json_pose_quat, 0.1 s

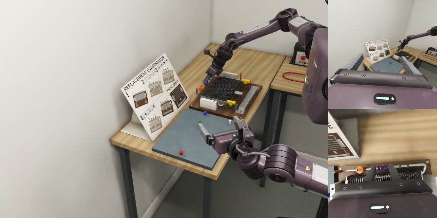R 530 -569 91, 45 -17 -88, -35 -94 0, 38. L 457 273 404, 44 -90 -7, -90 -44 -2, 110. Base. Camera 468 1141 1045, 15 -82 -56, -99 -15 -5
{"right": {"position": [0.530, -0.569, 0.091], "rotation": [0.044, 0.954, -0.172, 0.243], "gripper": 0.038}, "left": {"position": [0.457, 0.273, 0.404], "rotation": [0.356, 0.617, -0.394, 0.581], "gripper": 0.110}, "base": [0.000, 0.000, 0.000]}

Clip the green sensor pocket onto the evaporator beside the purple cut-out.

{"right": {"position": [0.531, -0.553, 0.111], "rotation": [0.043, 0.955, -0.166, 0.243]}}
